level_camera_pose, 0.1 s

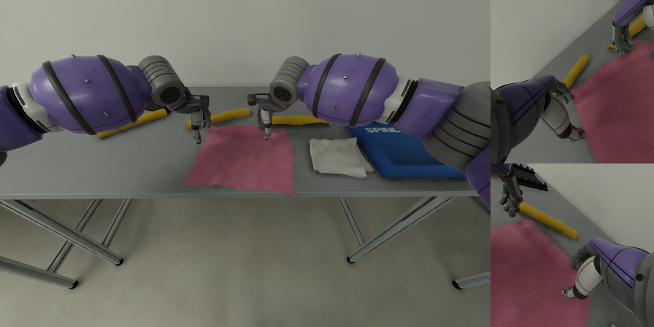R 62 338 481, 0 100 0, -16 0 99, 46, tips 15 16 124, 21 77 125, 4 77 125, -13 77 122. L -135 329 461, 0 100 2, -14 2 -99, 66, tips 15 -6 124, 21 -87 125, 4 -87 125, -12 -88 121. Base. Head 0 46. Camera 1245, 0 72 70, 100 0 0
R516585370500600500484500599046t500500500i500500500m500500500r500500500 L466582365500600502486502401066t500500500i500500500m500500500r500500500 B500500500 E500500

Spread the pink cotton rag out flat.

R509586369500600499481501598046i501499501 L466582365500600502486502401067 E500499
